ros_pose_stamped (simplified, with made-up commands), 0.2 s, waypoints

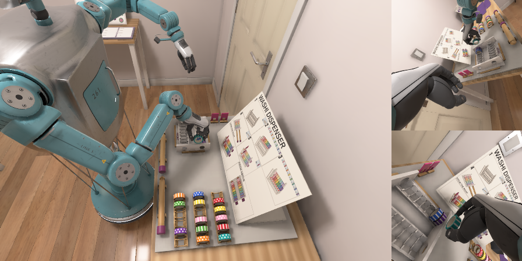R 492 -52 106, 2 -22 -98, 99 11 -1, 22, tips 15 22 124, 16 72 125, 6 45 62. L 430 293 215, 17 3 -99, -66 75 -9, 16, tips 16 -31 124, 24 -62 125, 6 -62 125. Base. Camera 470 -543 760, 1 63 -78, 100 2 4
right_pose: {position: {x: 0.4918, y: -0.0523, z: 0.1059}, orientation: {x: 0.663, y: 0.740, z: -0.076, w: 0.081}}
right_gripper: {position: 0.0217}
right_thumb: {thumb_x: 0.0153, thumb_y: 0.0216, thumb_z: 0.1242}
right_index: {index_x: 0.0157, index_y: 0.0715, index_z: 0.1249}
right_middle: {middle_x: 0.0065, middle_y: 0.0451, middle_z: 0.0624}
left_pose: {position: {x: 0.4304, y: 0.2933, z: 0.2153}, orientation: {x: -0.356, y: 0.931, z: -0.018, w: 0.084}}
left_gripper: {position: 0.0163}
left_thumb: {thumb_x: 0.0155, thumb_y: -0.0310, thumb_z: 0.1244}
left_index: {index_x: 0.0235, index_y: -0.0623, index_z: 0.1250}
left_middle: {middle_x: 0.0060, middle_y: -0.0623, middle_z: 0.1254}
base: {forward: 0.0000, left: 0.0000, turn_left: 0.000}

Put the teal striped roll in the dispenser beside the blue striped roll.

right_pose: {position: {x: 0.5003, y: -0.0050, z: 0.1042}, orientation: {x: 0.660, y: 0.741, z: -0.083, w: 0.091}}
right_gripper: {position: 0.0064}
right_thumb: {thumb_x: 0.0159, thumb_y: 0.0336, thumb_z: 0.1216}
right_index: {index_x: 0.0162, index_y: 0.0605, index_z: 0.1232}
right_middle: {middle_x: 0.0065, middle_y: 0.0452, middle_z: 0.0624}
left_pose: {position: {x: 0.4304, y: 0.2936, z: 0.2151}, orientation: {x: -0.356, y: 0.931, z: -0.019, w: 0.084}}
left_thumb: {thumb_x: 0.0154, thumb_y: -0.0313, thumb_z: 0.1244}
left_index: {index_x: 0.0240, index_y: -0.0627, index_z: 0.1248}
left_middle: {middle_x: 0.0060, middle_y: -0.0625, middle_z: 0.1255}
base: {forward: 0.0001, left: 0.0000, turn_left: 0.000}
